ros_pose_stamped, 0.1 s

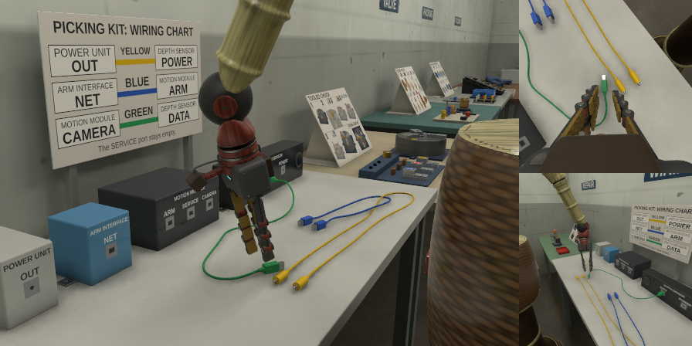R 496 -42 60, -6 -30 -95, -83 54 -11, 28. Base. Camera 95 666 405, 48 -84 -25, -87 -50 1
pose: {position: {x: 0.4962, y: -0.0417, z: 0.0604}, orientation: {x: 0.463, y: -0.873, z: 0.117, w: 0.099}}
gripper: {position: 0.0283}
base: {forward: 0.0000, left: 0.0000, turn_left: 0.000}

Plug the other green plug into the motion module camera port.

pose: {position: {x: 0.4966, y: -0.0478, z: 0.0480}, orientation: {x: 0.463, y: -0.873, z: 0.117, w: 0.095}}
gripper: {position: 0.0233}
